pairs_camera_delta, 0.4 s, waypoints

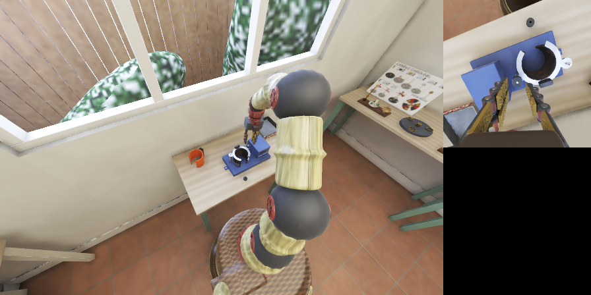R 169 -44 949, 0 59 81, -98 15 -11, 35. Camera 923, 0 -60 -80

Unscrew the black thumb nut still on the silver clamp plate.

position x=-1 y=+25 z=+33
